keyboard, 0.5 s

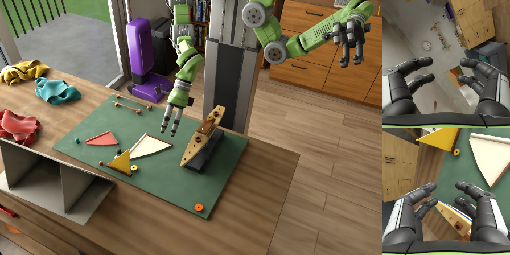R -73 761 787, -30 79 -54, 1 57 82, 36, tips 19 -26 146, 18 26 147, -18 26 147, -18 -26 147. L 444 443 781, -45 9 -89, 48 86 -15, 46, tips 18 31 131, 18 -31 131, -18 -31 131, -18 31 131. Base. Camera 935, 1 69 72, 100 -1 0

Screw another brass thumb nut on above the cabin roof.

R> a63 f22 s11 i5 q29 j28 x1 L> x1
